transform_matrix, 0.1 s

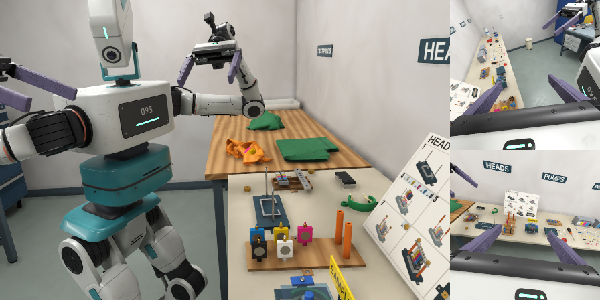R 254 -353 429, 83 37 -42, 42 -91 2, 128. L 340 31 420, 22 -86 -47, -97 -23 -4, 128. Base. Camera 789 -690 489, -46 83 -30, 88 47 -6
right matrix: 0.371 0.422 0.827 0.254 0.197 -0.906 0.374 -0.353 0.907 0.024 -0.420 0.429; gripper: 0.128
left matrix: 0.071 -0.972 0.224 0.340 -0.463 -0.231 -0.856 0.031 0.883 -0.043 -0.466 0.420; gripper: 0.128
base: 0.000 0.000 0.000

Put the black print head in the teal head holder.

right matrix: 0.370 0.421 0.828 0.253 0.197 -0.907 0.373 -0.353 0.908 0.025 -0.419 0.429
left matrix: 0.070 -0.972 0.223 0.340 -0.463 -0.230 -0.856 0.031 0.884 -0.043 -0.466 0.420
base: 0.000 0.000 0.112
